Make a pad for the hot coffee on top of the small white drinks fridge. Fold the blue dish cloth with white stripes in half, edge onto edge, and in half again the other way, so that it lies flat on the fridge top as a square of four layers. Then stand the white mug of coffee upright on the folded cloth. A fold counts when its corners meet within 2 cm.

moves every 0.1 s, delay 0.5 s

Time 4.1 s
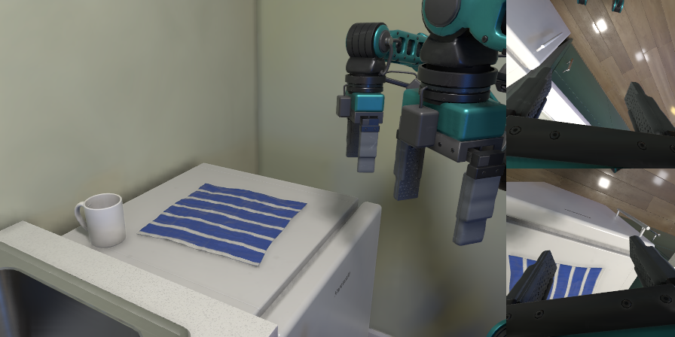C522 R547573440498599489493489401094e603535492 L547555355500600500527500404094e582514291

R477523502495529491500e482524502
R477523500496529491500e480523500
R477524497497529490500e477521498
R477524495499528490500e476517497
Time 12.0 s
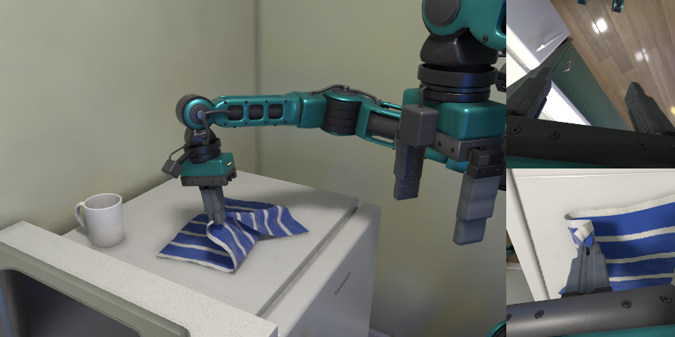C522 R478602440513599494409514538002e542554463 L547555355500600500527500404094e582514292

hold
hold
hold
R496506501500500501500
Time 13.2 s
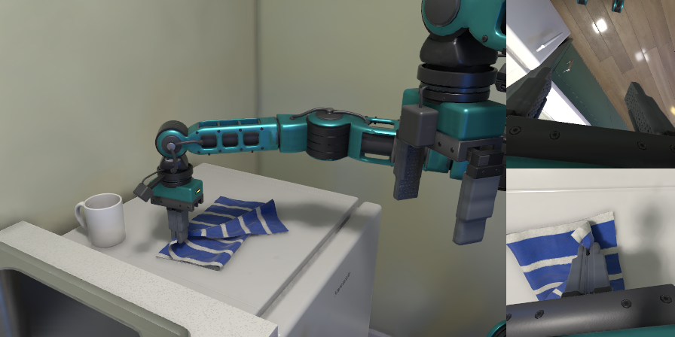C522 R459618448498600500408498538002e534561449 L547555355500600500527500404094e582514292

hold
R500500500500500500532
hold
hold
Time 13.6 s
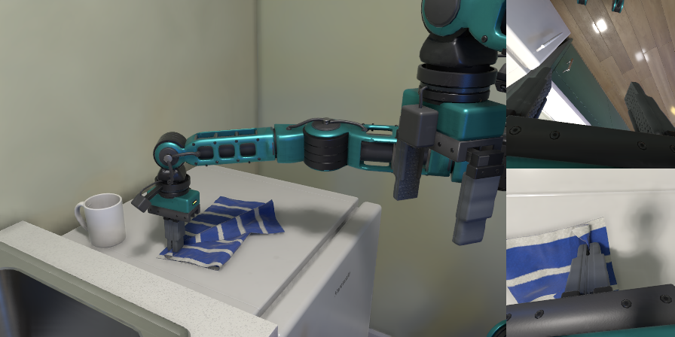C522 R456623449495600501408496538002e532565445 L547555355500600500527500404094e582514292

hold
hold
hold
R499499500500500501500
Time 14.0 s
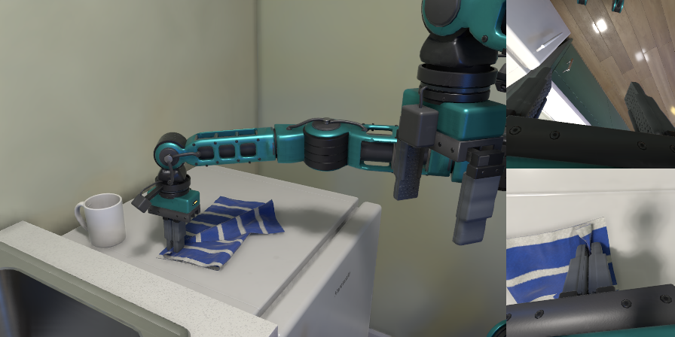C522 R457623449495600501408496538010e533565445 L547555355500600500527500404094e582514292

R494497501502500504500
R487495502503500507500
R481495501503500509500
R478496499503500510500
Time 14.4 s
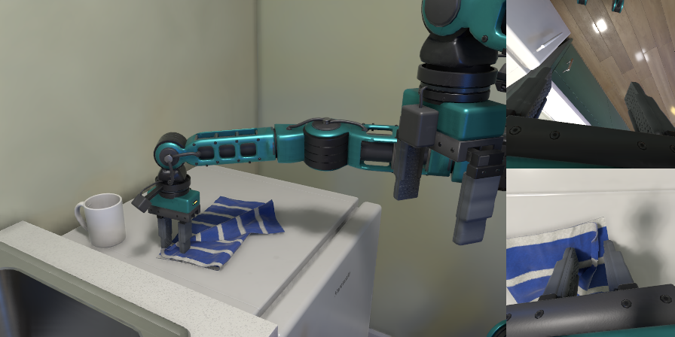C522 R457623449495600501408495538034e533565445 L547555355500600500527500404094e582514292

R482501498503500509500
R489506498502500507500
R495506499
R499502500
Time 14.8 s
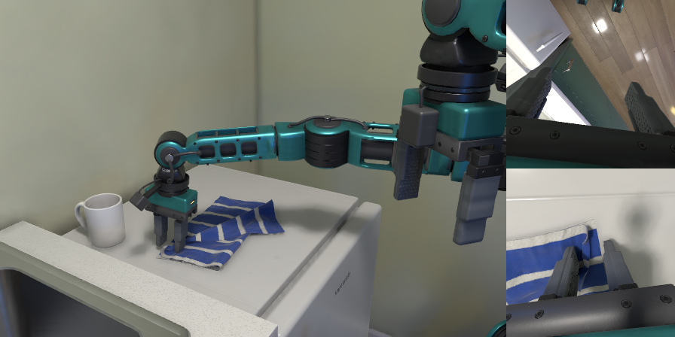C522 R453622450488599504408488538034e533564446 L547555355500600500527500404094e582514292

R499494500
R502484501499500499500
R514477503498502497500
R529476506498503495500
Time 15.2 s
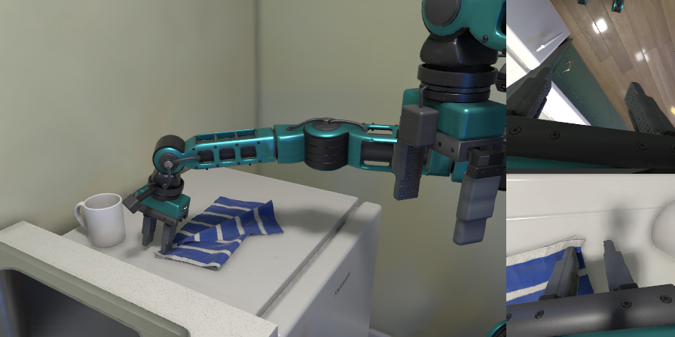C522 R446622449477597508411475538034e532565445 L547555355500600500527500404094e582514292

R542484510497505493500
R550492512496506491500e529489548
R554496512496506491500
R555497512497506491500
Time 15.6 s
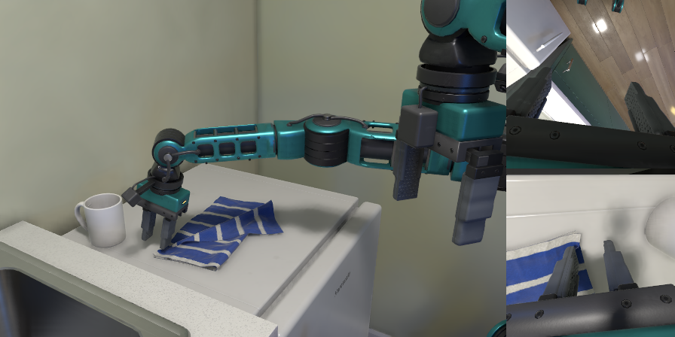C522 R447618450478597507410477538034e533563446 L547555355500600500527500404094e582514292

R554498513498507492500
R553500513498507493500
R552502513498507495500
R551503514499508497500
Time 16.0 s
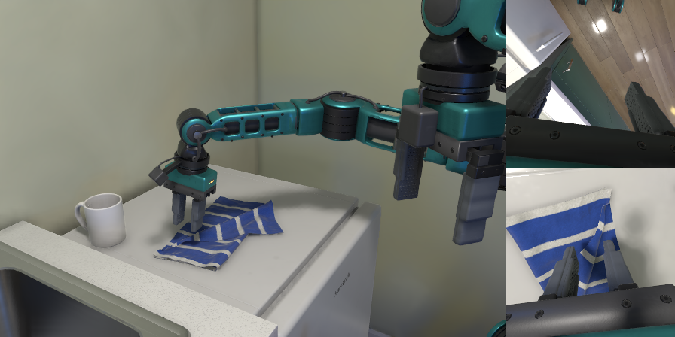C522 R466611453488599503412488546034e543557465 L547555355500600500527500404094e582514292

R549505514499508498500
R546505513499507499500
R535504510500505499500
R524503507500504499500
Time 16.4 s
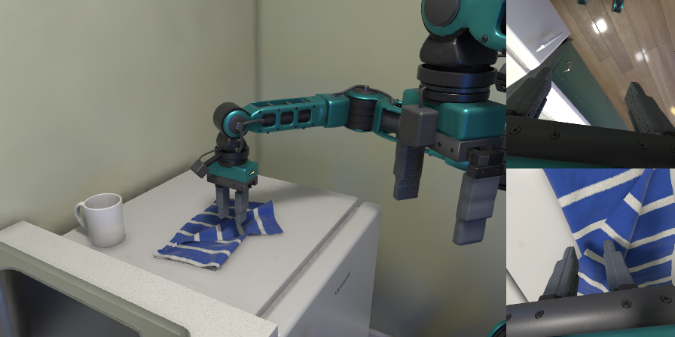C522 R489611458498600501416498554034e558558481 L547555355500600500527500404094e582514292

R512502504
hold
R500500500
hold
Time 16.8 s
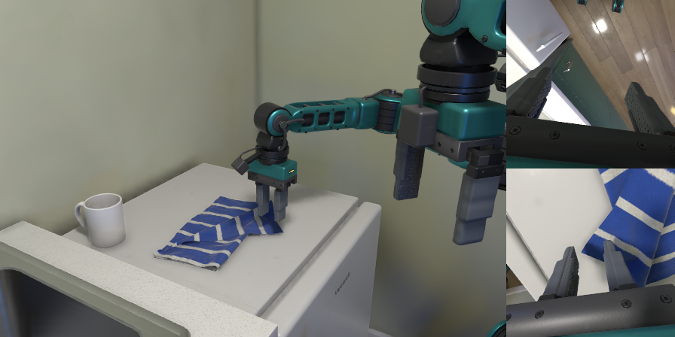C522 R510613464499600500422499563034e576563492 L547555355500600500527500404094e582514292

R500501500
R499507500500496500500
R498514501500493500500
R498521501500493500500
R499524500500494500500
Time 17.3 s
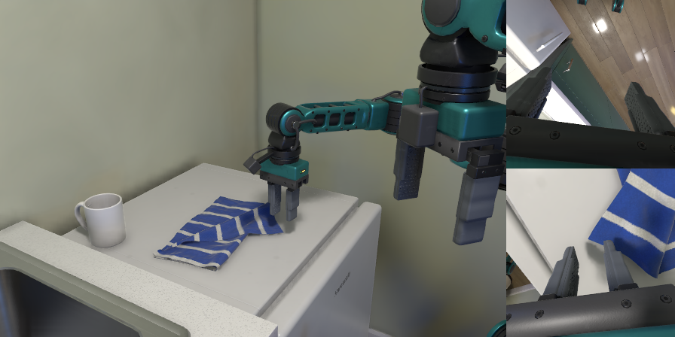C522 R514613465500600500424500565034e582564494 L547555355500600500527500404094e582514292

R499520500
R499513500
R500507500
R500506500500500500490
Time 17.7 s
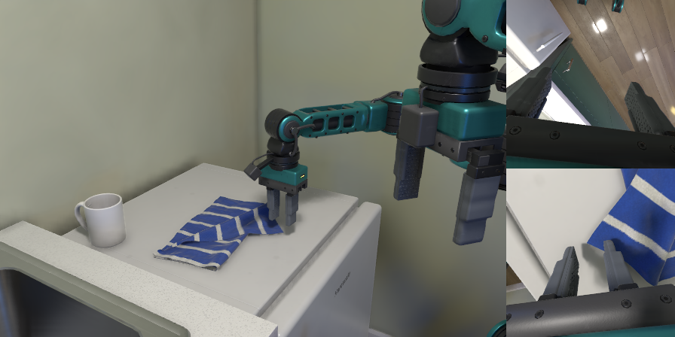C522 R514618465500600500420500560034e582565494 L547555355500600500527500404094e582514292

R500506501
R499506501499500499482
R500506501
R500506502500500498492
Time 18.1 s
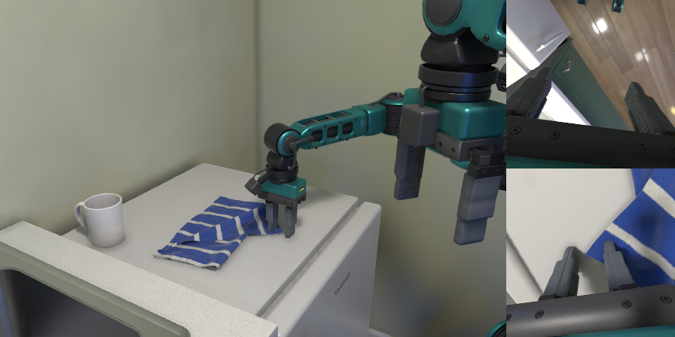C522 R513624465500600500418500557034e581565494 L547555355500600500527500404094e582514292

R500507501500500498493
hold
R502507500499500499495
hold
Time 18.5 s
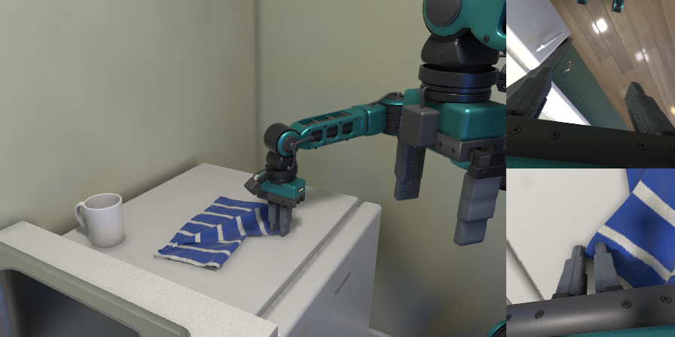C522 R512624465498600500418498557014e581565494 L547555355500600500527500404094e582514292

hold
R502505501
R500496502500501498500
R498485505500503499500
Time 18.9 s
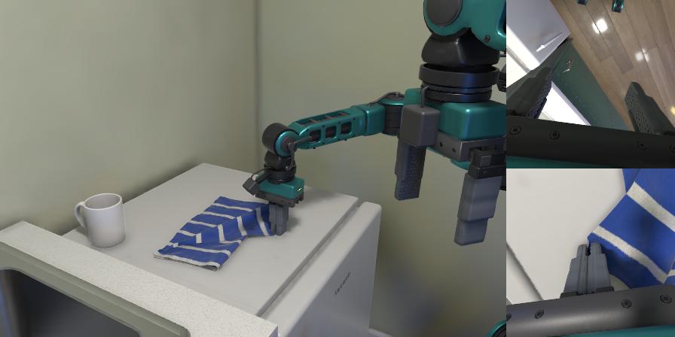C522 R512624466499600501418499557002e580565494 L547555355500600500527500404094e582514292

R491473509500506500500
R485466515500509500500
R480467519500511500500
R477470523500511500500
R473476525500511500500e480489490
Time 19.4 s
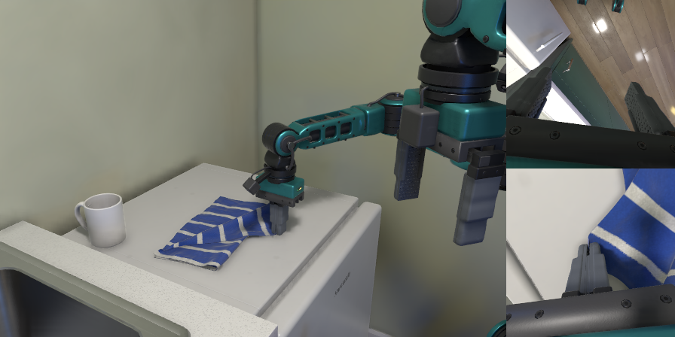C522 R512624466500600500418500557002e580565494 L547555355500600500527500404094e582514292

R470481527500512500500e477488487
R471489530501511501500e476488486
R471495531502510502500
R473503531502510503500
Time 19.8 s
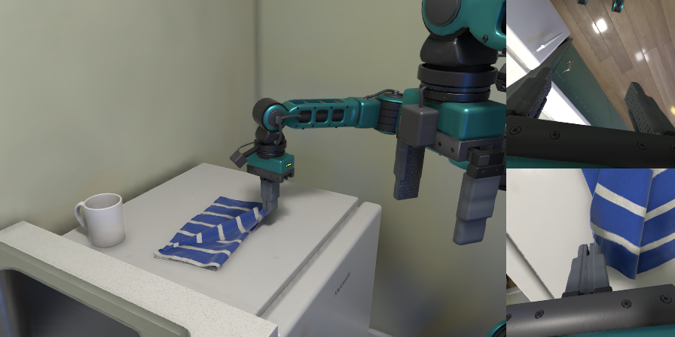C522 R506610472500600500426500567002e577563492 L547555355500600500527500404094e582514292

R475512530502508503500
R476517530503507504500
R478518528503507504500
R482515523502506503500
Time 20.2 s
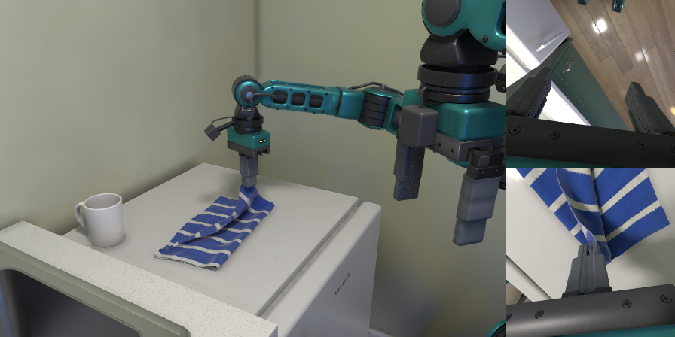C522 R494602484500600499438500578002e567558487 L547555355500600500527500404094e582514291

R486511518502504503500
R492507510
hold
hold
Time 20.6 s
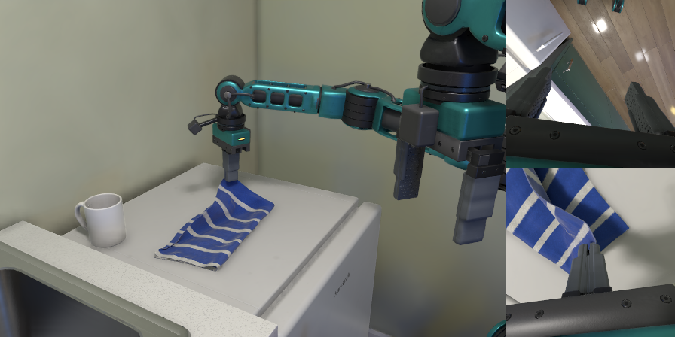C522 R483605498496600502448496586002e557557480 L547555355500600500527500404094e582514292

hold
hold
R498508503501501501500
R495516506502501503500
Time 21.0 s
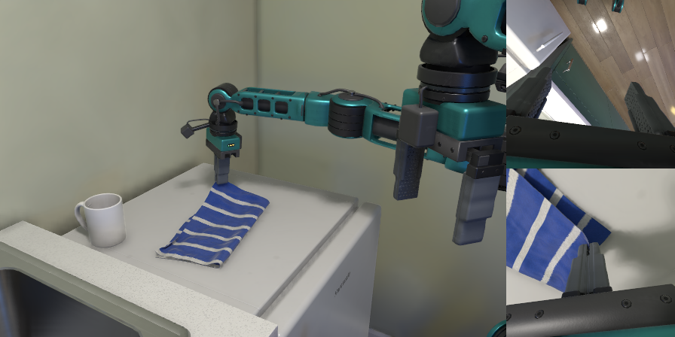C522 R478610506493600505454492588002e549559473 L547555355500600500527500404094e582514292

R494520507502500504500
R494521508502500504500
R494520507502500503500
R495517506502500503500
R497509503
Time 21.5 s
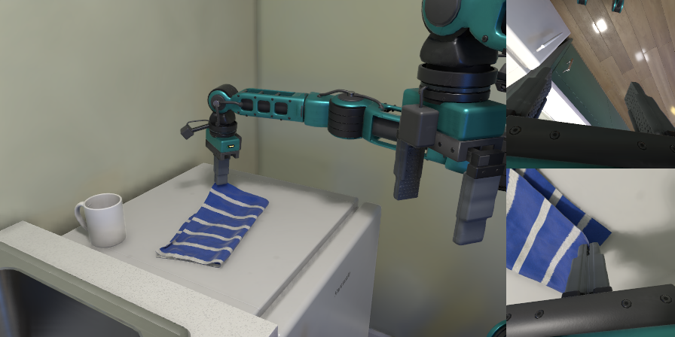C522 R477613507491599506455491589002e549560473 L547555355500600500527500404094e582514292

hold
R499500500
hold
hold
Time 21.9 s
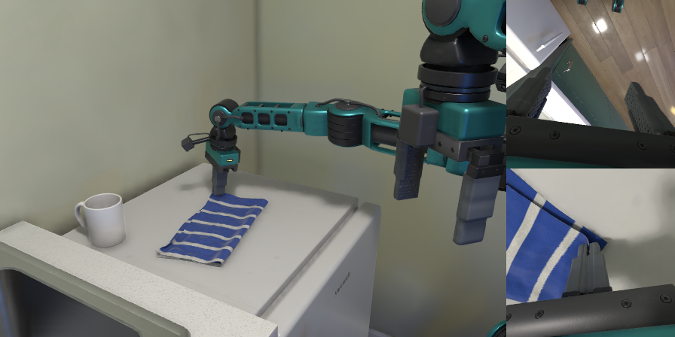C522 R475621509487599509455486588002e548564472 L547555355500600500527500404094e582514292

R500500500500500500518
hold
hold
hold
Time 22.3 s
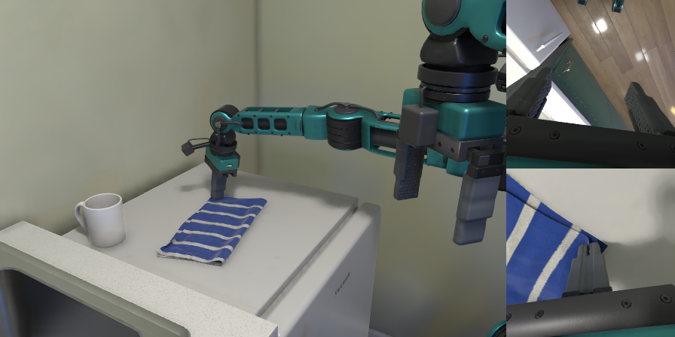C522 R474623510485598510455485588002e548565472 L547555355500600500527500404094e582514292

R500501501501500500500
R498501503505500500500
R496501506508501500500
R495501509507501502500
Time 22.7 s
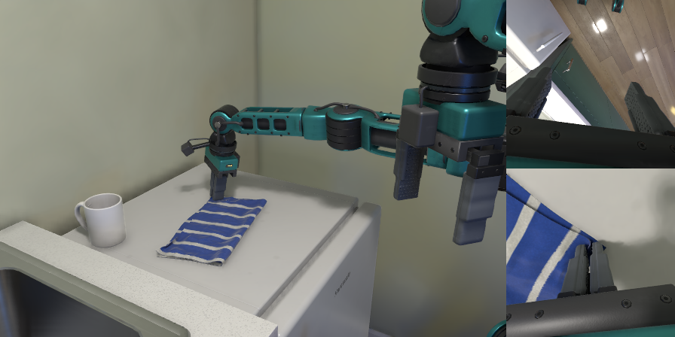C522 R474623510485598510455485588012e548565472 L547555355500600500527500404094e582514292

R493501511505500504500
R494501513503500505500
R494502510503500504500
R496503507502500503500
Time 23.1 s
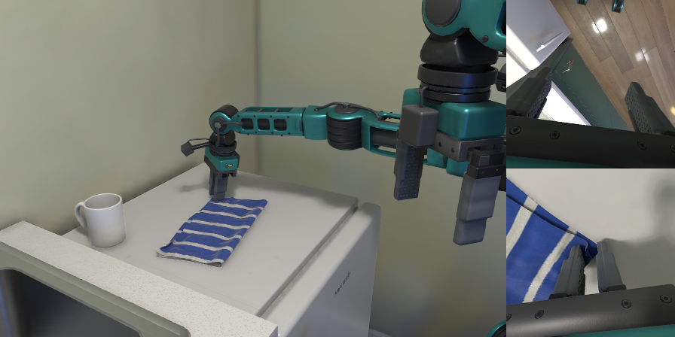C522 R474623511485598513455482587020e548565473 L547555355500600500527500404094e582514292

R498503503
R500496501
R500486499500500500504
R500477490498503499500
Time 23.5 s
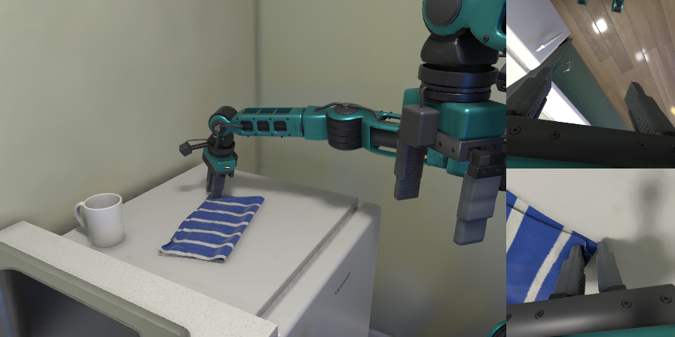C522 R471622515481596521457473586020e548565472 L547555355500600500527500404094e582514292

R500475478495506498509
R500483466493509496500
R500492458491512495506
R500496453490514494500
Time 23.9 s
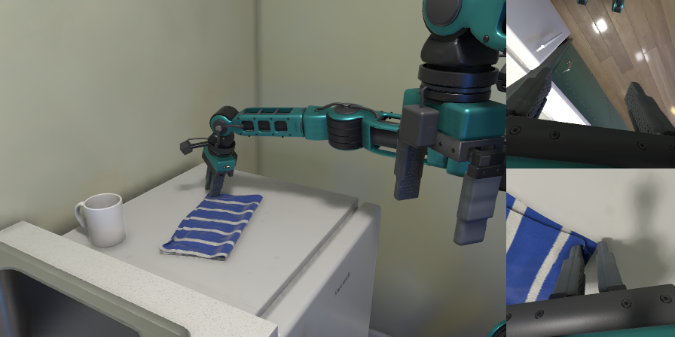C522 R471622516479595522457471586020e549565473 L547555355500600500527500404094e582514292

R501496453491514494505
R500497452492514494500
R499499452493514495500
R498501450494515496500
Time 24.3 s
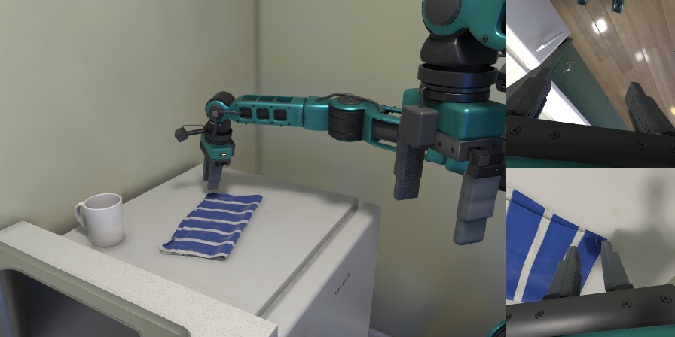C522 R470613508483597517464478591029e549560473 L547555355500600500527500404094e582514292

R498501451496516497500
R497502451498517498500
R496504452498517499503e493496489
R496505455499515499500
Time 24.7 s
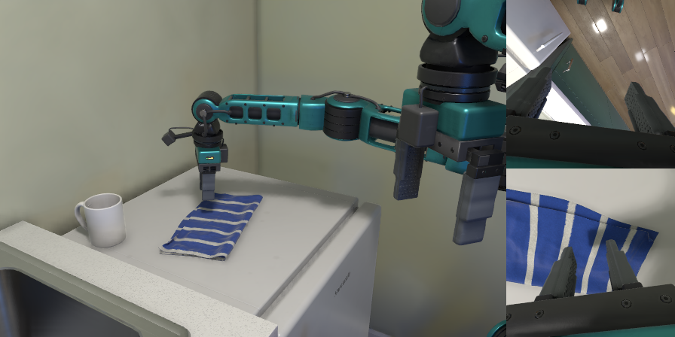C522 R470611487494600506483493598040e545558469 L547555355500600500527500404094e582514292

R496504460500514500500
R497504470500511500500
R498502480499507500500
R499501490499504500500
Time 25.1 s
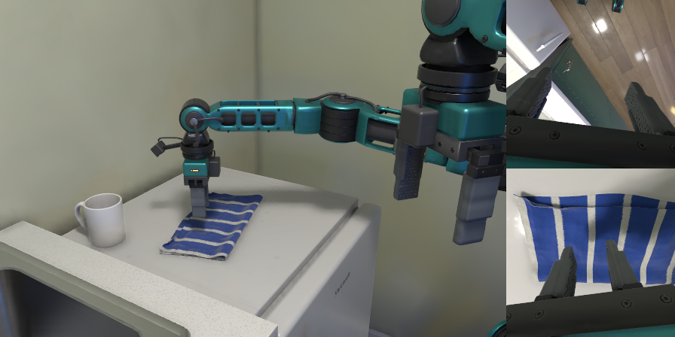C522 R468611465499600501507499600040e542558465 L547555355500600500527500404094e582514292

hold
R500500500
hold
R500501501
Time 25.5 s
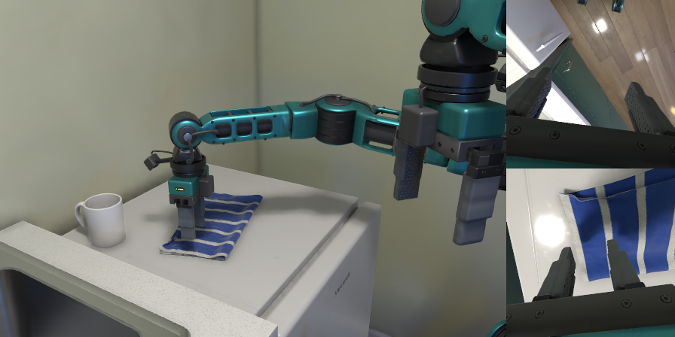C522 R466613448500600501527499596043e539557459 L547555355500600500527500404094e582514292

R500507505500498500500
R501514510
R501520511500498500500
R501523508500498500500
R500519504
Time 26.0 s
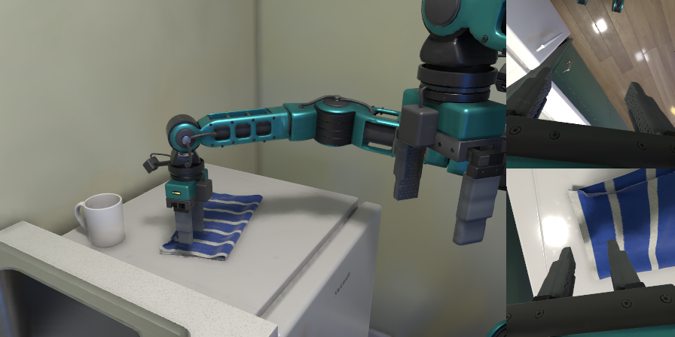C522 R466614445500600500531500595043e539558458 L547555355500600500527500404094e582514292

R500514502
R500508500
R500507500501499500490
R501507501
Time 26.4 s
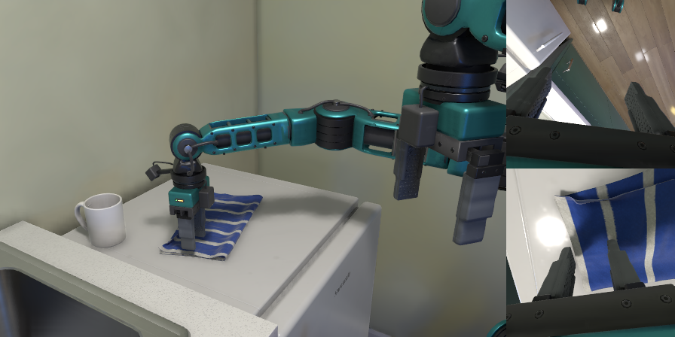C522 R466620449500600500528500596043e539560460 L547555355500600500527500404094e582514292

R501507502500500499490
R501507504500501499490
R501507504501500499490
R501507504501500499490
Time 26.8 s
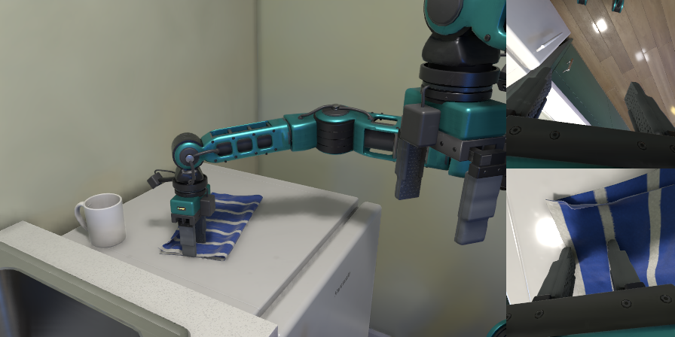C522 R466624449499600499527501596042e539562460 L547555355500600500527500404094e582514292

R501507504501500499490
R501507504501500499492
R501507503501500499493
hold
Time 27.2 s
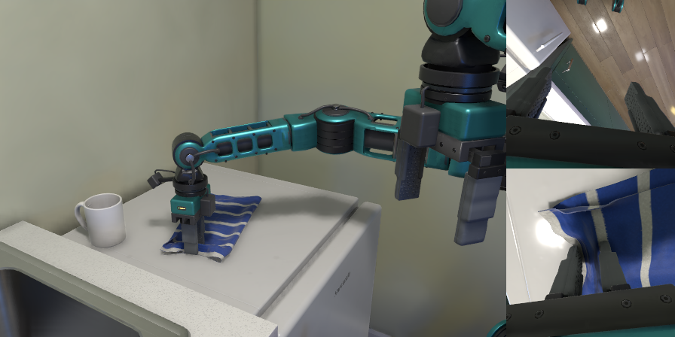C522 R466624450499600499527501596023e539562460 L547555355500600500527500404094e582514291

hold
hold
hold
hold
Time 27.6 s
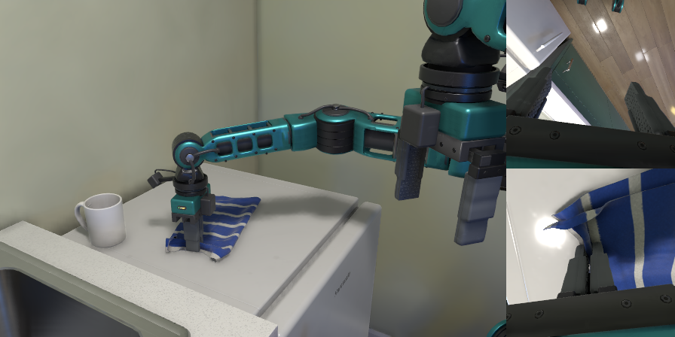C522 R467624450500600499527501596007e539562460 L547555355500600500527500404094e582514291

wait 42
R501506503
R501499504500500500500
R502491507498500501500
R502485512492500502500
R502481515488500503500
R501483515489500503500
R501488511491500502500
hold
R500499501
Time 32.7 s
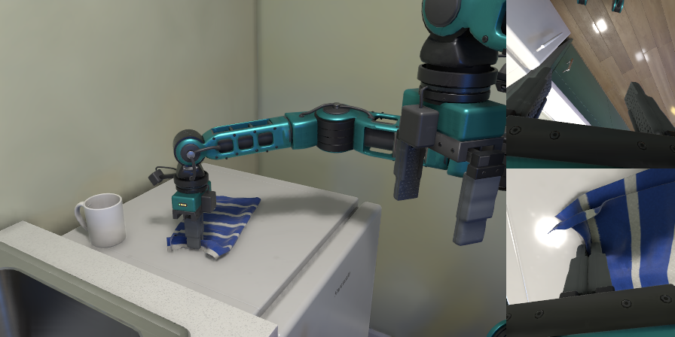C522 R467622452499600498527502596004e540562462 L547555355500600500527500404094e582514292

hold
hold
R502497506496500501500
R503494512492500502500
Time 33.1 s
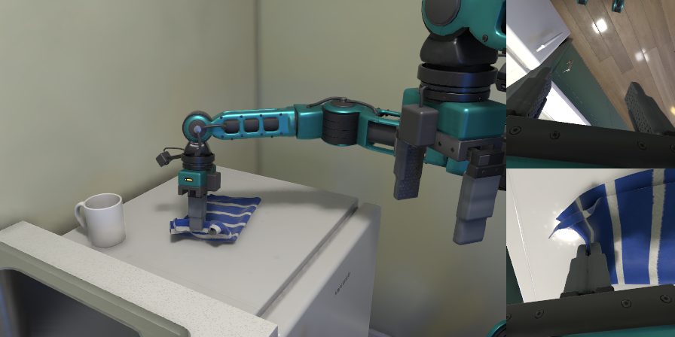C522 R468615458495598482526519595004e544561468 L547555355500600500527500404094e582514292

R506491520488501504500
R507488524486500505500
R509488531487500504500
R510491534490500503500
